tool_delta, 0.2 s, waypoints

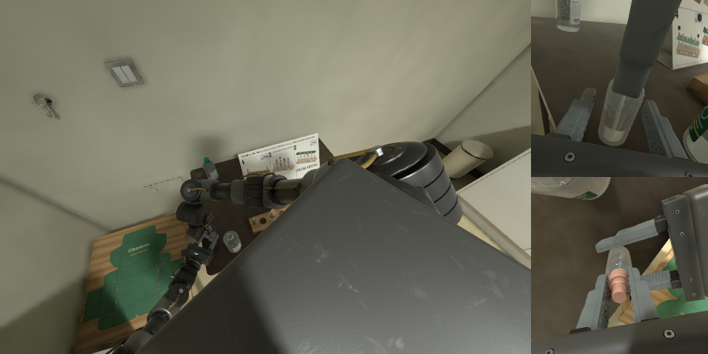R -257 779 257, 0 100 0, -43 0 -90, 21. L -255 827 261, 29 22 93, 95 0 -30, 53. Base. Head -44 54. Camera 864, 0 81 58, 100 0 0

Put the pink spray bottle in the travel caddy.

R499500481500500499491 L500500489500500500500 B500500501 E501500
